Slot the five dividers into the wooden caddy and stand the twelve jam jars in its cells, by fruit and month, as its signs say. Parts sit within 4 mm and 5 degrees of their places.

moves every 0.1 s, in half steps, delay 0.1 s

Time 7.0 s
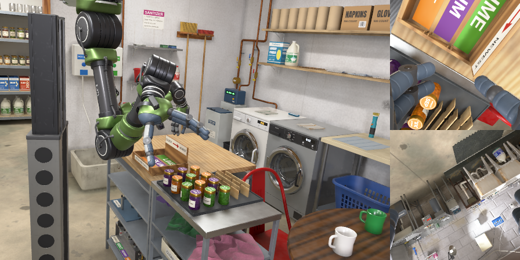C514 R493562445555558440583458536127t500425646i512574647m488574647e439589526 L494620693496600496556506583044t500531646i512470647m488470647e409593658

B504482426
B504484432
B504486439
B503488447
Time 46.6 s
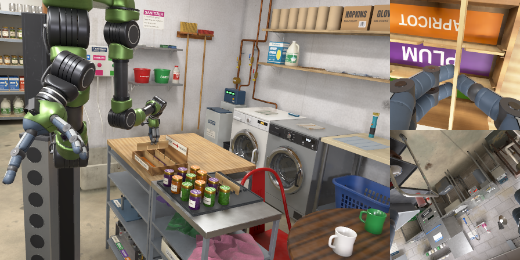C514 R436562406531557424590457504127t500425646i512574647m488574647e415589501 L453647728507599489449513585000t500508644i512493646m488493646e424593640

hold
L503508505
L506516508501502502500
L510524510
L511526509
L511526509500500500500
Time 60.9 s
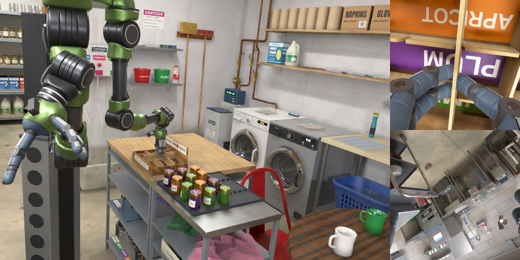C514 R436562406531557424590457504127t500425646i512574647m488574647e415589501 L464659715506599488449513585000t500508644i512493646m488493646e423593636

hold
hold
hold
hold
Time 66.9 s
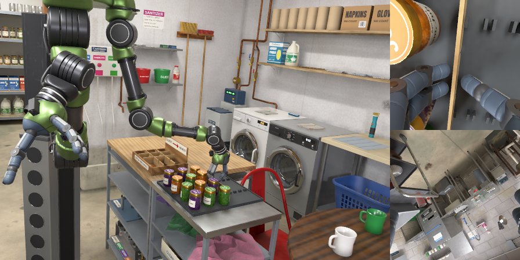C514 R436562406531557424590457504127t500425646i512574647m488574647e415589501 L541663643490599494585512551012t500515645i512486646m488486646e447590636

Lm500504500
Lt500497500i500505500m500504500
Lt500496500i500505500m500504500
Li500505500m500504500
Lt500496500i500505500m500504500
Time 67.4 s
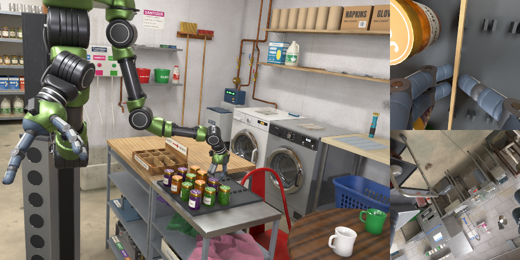C514 R436562406531557424590457504127t500425646i512574647m488574647e415589501 L541663643490599494585512551005t500512645i512491647m488490646e447590636

Lt500501500i500500499m500505500
Lt500497499i500503499m500502499
Lt500488494i500510495m500508496
Lt500480490i500515493m500513493
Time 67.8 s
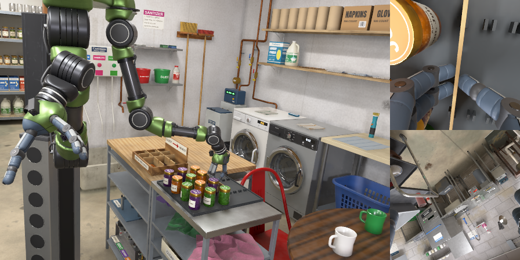C514 R436562406531557424590457504127t500425646i512574647m488574647e415589501 L541663643490599494585512551002t500511645i512492646m488493647e447590636

L498500501t500479489i500516492m500515492
Li500516492
Lt500481490
hold
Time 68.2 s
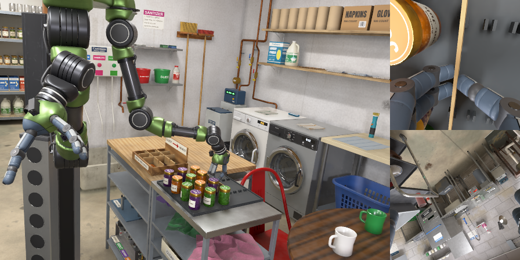C514 R436562406531557424590457504127t500425646i512574647m488574647e415589501 L541663642490599494585512551000t500509644i512493646m488493646e447590636

hold
L498482501
L498462501
L498430501
L497404502500498500500
L490380500500488500500
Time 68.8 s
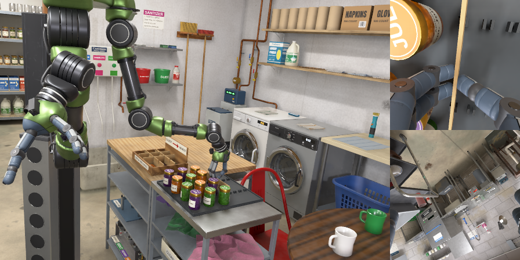C514 R436562406531557424590457504127t500425646i512574647m488574647e415589501 L541658643490599494585512551000t500509644i512493646m488493646e446590636

L480366499500478500500
L465362502500466500500
L450366508498460501500
L426386523498456501500
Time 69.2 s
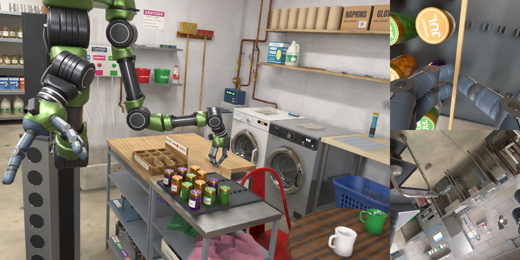C514 R436562406531557424590457504127t500425646i512574647m488574647e415589501 L539638642491599493580511559000t500509644i512493646m488493646e444591636

L408412539498452501500
L390446555499450503500
L381474567499450503500
L380492572499450503500
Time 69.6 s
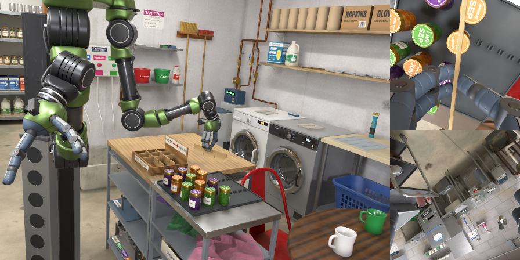C514 R436562406531557424590457504127t500425646i512574647m488574647e415589501 L526623647493599490562512577000t500509644i512493646m488493646e437592636

L383500573501450502500
L390500573501448502500
L396500571501448502500
L401500572501448502500
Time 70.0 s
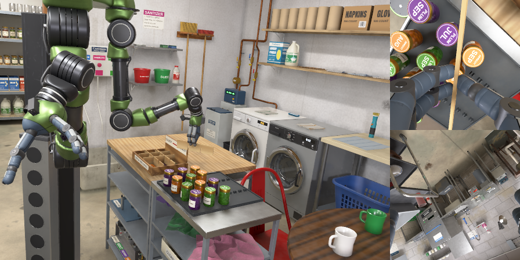C514 R436562406531557424590457504127t500425646i512574647m488574647e415589501 L508622658496599488539512591000t500509644i512493646m488493646e423593636

L405502574500450500500
L410504578500450500500
L413506581500450500500
L417512583501450502500
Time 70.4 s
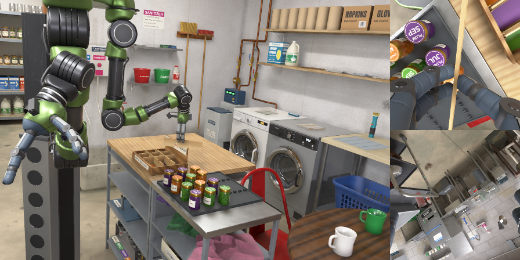C514 R436562406531557424590457504127t500425646i512574647m488574647e415589501 L493622669499599487512513599000t500509644i512493646m488493646e414593633

L418518585501450502500
L420530588501450502500
L421542590501450502500
L429566587501450502500
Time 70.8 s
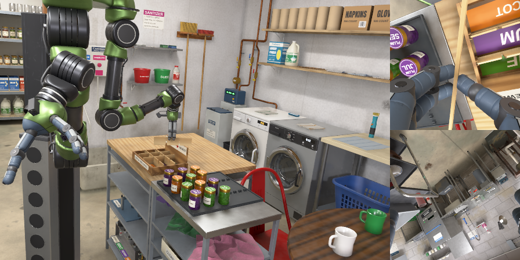C514 R436562406531557424590457504127t500425646i512574647m488574647e415589501 L480624683503599487484513598000t500509644i512493646m488493646e412592629

L436586580501452502500
L455596562500460500500
L473592542500468500500
L490574524500478500500
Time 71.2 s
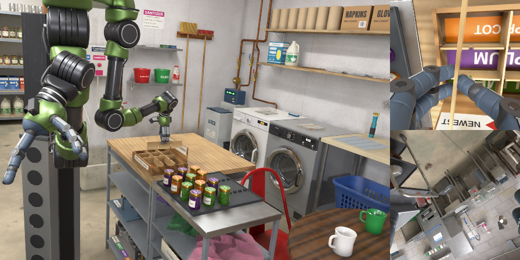C514 R436562406531557424590457504127t500425646i512574647m488574647e415589501 L469636695506599488458513590000t500509644i512493646m488493646e413592626

L497552514503486501500
hold
L499512503
hold
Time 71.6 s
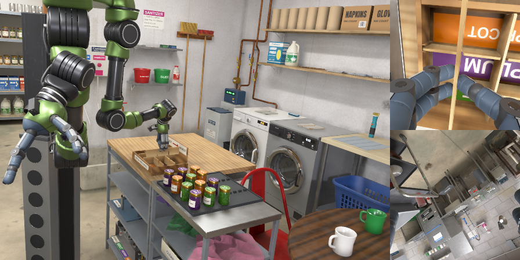C514 R436562406531557424590457504127t500425646i512574647m488574647e415589501 L468646698507599489450513585000t500509644i512493646m488493646e415593627

L498500501500500500500
L498500501
hold
L501504502
L508512502501500502500
L512520504
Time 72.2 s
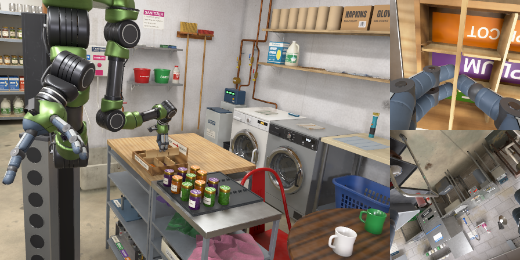C514 R436562406531557424590457504127t500425646i512574647m488574647e415589501 L468647698507599490449512585000t500509644i512493646m488493646e415593627

L512526504503500501500
L512526507
L510524508
L509522506
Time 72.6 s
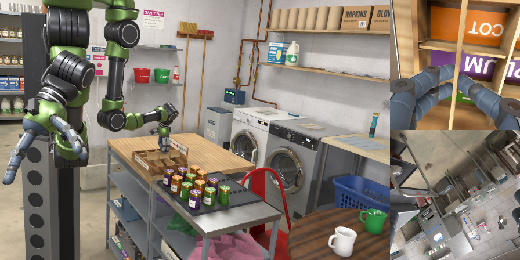C514 R436562406531557424590457504127t500425646i512574647m488574647e415589501 L470650699506599491449511585000t500509644i512493646m488493646e415593628

L503524505
L502528503
L499534503
L498538501
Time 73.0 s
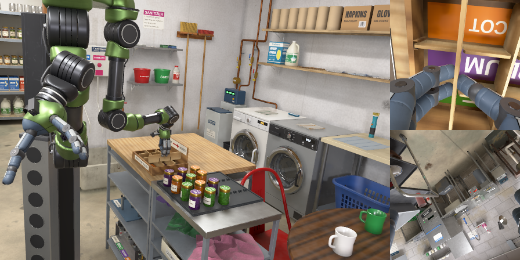C514 R436562406531557424590457504127t500425646i512574647m488574647e415589501 L471654700506599491449511585000t500509644i512493646m488493646e416593629

L497540499
L497538499t500482490m500516492
L497532499
L498520501
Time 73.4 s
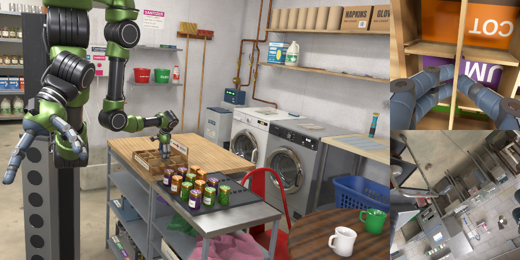C514 R436562406531557424590457504127t500425646i512574647m488574647e415589501 L471660699506599491449511585000t500509644i512493646m488493646e416593629

hold
L498504501
hold
hold
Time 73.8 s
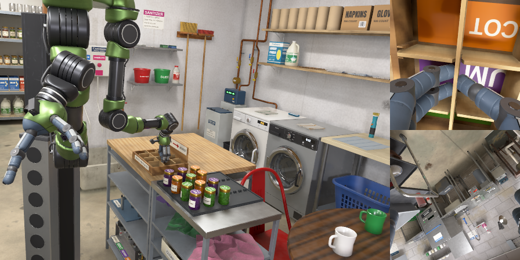C514 R436562406531557424590457504127t500425646i512574647m488574647e415589501 L472663699506599491449511585000t500508644i512493646m488493646e417593630

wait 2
Lt500491496i500509496m500508496
Lt500500501i500501500m500501500
Lt500501500i500498500m500498500
Lt500502500i500497500m500497500
Lt500503499i500496499m500496499
Li500497500m500497500
Li500498500m500498500
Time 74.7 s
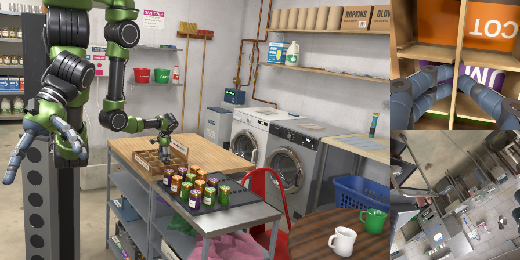C514 R436562406531557424590457504127t500425646i512574647m488574647e415589501 L471663699506599491449511585004t500511644i512490646m488490646e417593630

Lt500501501i500497501m500497501
Lt500501501
Lt500502501
Li500498500
Lm500499500
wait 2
L498482501
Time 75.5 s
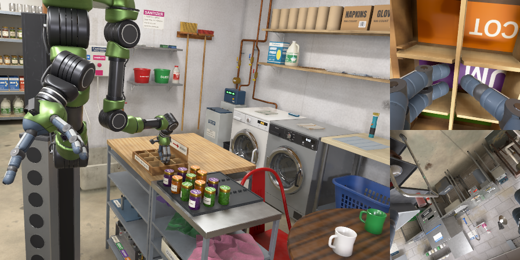C514 R436562406531557424590457504127t500425646i512574647m488574647e415589501 L471663699506599491449511585012t500515645i512486647m488486646e417593630

L499460498t500505500i500496500m500495500
L504434485502506499500t500513500i500487500m500487500
L511416466502512496500t500521500i500479500m500479500
L523416431503522493500t500519500i500481500m500481500
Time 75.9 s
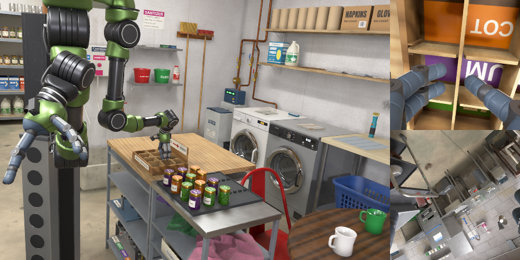C514 R436562406531557424590457504127t500425646i512574647m488574647e415589501 L472657698506599491450511586026t500523645i512479647m488479647e416593629

L532426401502528492500t500512500
L541444375503532491500
L546460365505536489500
L547474359504538488500
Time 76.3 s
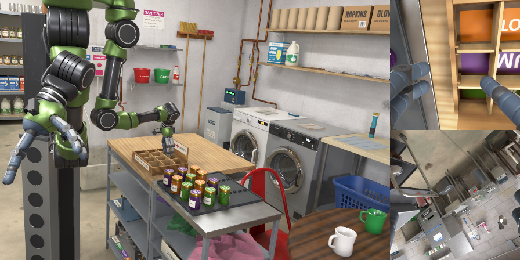C514 R436562406530557424590457504127t500425646i512574647m488574647e415589501 L478645683509599493464510593057t500538645i512464647m488464647e408592625

L549484358504542488500
L547492356504542488500
L549496355505544487500
L549500355504544485500
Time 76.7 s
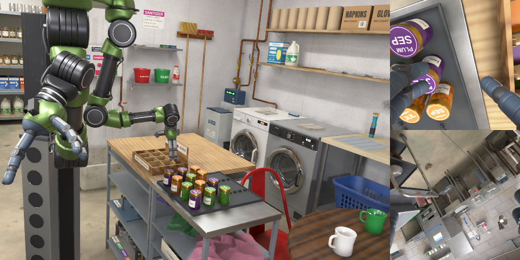C514 R436562406530557424590457504127t500425646i512574647m488574647e415589501 L486642660513599494486508599057t500538645i512463647m488463646e397590630

L552502356504544485500
L551504354504542488500
L552506356504540488500
L551508354502538489500
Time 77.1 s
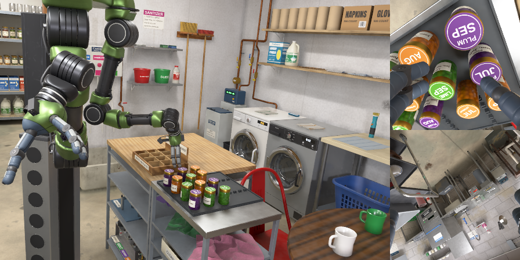C514 R436562406531557424590457504127t500425646i512574647m488574647e415589501 L494642637519598494510504599058t500538645i512463647m488463646e397590640

L549512358502536489500
L544516373502530492500
L537518395502524492500
L526520424501516494500
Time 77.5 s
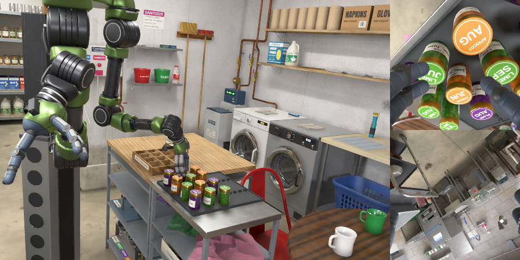C514 R436562406530557424590457504127t500425646i512574647m488574647e415589501 L502644616523597492529501596058t500538645i512463647m488463646e407592644

L516518453
L506514477
hold
hold
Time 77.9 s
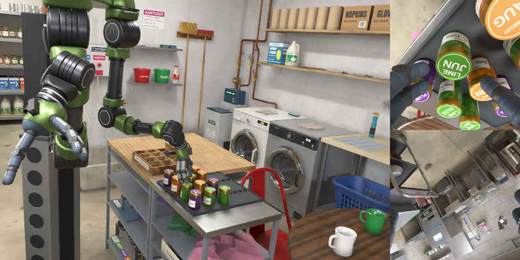C514 R436562406531557424590457504127t500425646i512574647m488574647e415589501 L505647607524597492534500594058t500538645i512463647m488463646e413593642

hold
hold
L499516503500502500500
L502532503
L502544503
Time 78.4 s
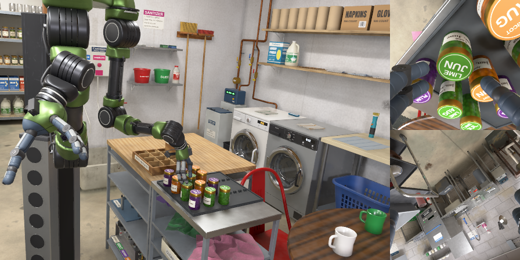C514 R436562406531557424590457504127t500425646i512574647m488574647e415589501 L505648607524597491534500594058t500538645i512463647m488463646e413593642

L499544503499500498500t500497500i500503500m500503500
L498534504t500496500
L497522502t500498500
L497512502t500495499i500504499m500504499
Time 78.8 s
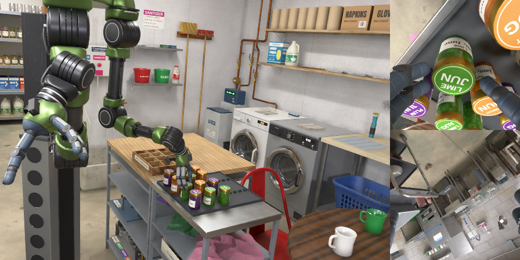C514 R436562406531557424590457504127t500425646i512574647m488574647e415589501 L506654607525597491535500594054t500536645i512465647m488465647e413593642

Lt500500501i500501500m500501500
Lt500501500
Lt500497500i500503500m500503500
Lt500495500i500505500m500505500
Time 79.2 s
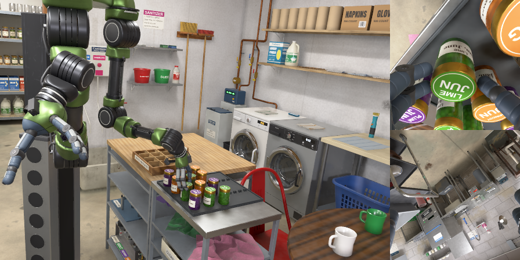C514 R436562406531557424590457504127t500425646i512574647m488574647e415589501 L506656607525596491535500594051t500535646i512467646m488467646e413593642

hold
Lt500495500i500505500m500504500
Lt500497499i500502500m500502500
Lt500491498i500506499m500506499
Lt500486496i500511498m500511498
Lt500485495i500512497m500512497
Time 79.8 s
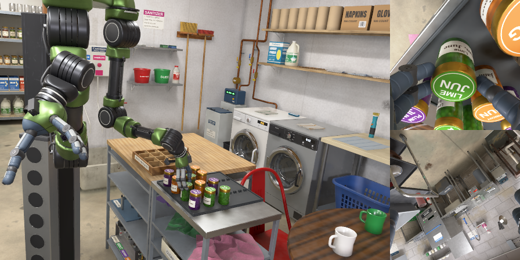C514 R436562406531557424590457504127t500425646i512574647m488574647e415589501 L506656607525596491535500594043t500530645i512470647m488470647e413593642

Lt500484496i500513497m500513497
Lt500485496
hold
hold
L498480501
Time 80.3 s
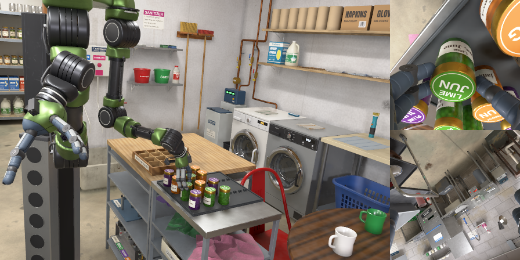C514 R436562406531557424590457504127t500425646i512574647m488574647e415589501 L506656607525596491535500594041t500529645i512470647m488471646e413593642

L498460501
L498426501
L498400504
L495378513495504496500
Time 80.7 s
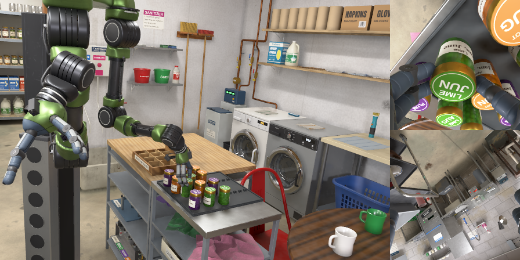C514 R436562406531557424590457504127t500425646i512574647m488574647e415589501 L506649607525596491535500594041t500529645i512470647m488471646e413593642

L490372531491506494500
L480398570489502495500
L468432606490496500500
L461468635493490505500
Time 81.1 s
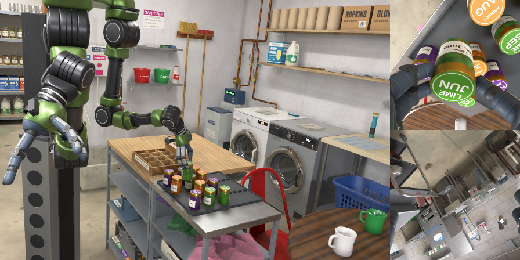C514 R436562406531557424590457504127t500425646i512574647m488574647e415589501 L504631613527595486536503593041t500529645i512470647m488471646e409592644

L458486645494484509500
L458496647496480508500
L458498647496476508500
L456500649496474505500
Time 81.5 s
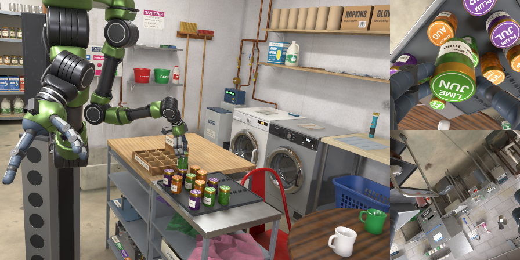C514 R436562406531557424590457504127t500425646i512574647m488574647e415589501 L498629636524596485528508596041t500529645i512470647m488471646e397590641

L457498650498472504500
L455498651498470501500
L455500651500470500500
L454500650502470499500
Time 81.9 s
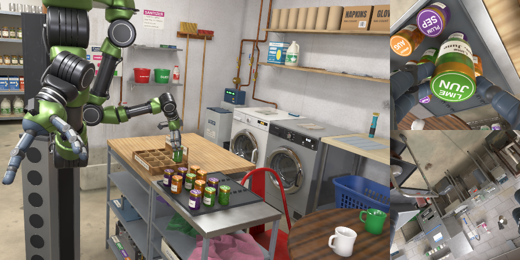C514 R436562406531557424590457504127t500425646i512574647m488574647e415589501 L491628659524596486513511598041t500529645i512470647m488471646e393588629

L457500650503472498500
L457500650505474497500
L455502651507478495500
L455504651509482496500
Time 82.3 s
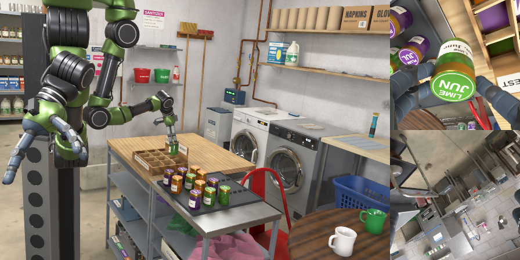C514 R436562406531557424590457504127t500425646i512574647m488574647e415589501 L484629682527596490499510599041t500529645i512470647m488471646e400589620

L455504651509484496500
L457506650511488498500
L457508650511492498500
L457512650512496499500
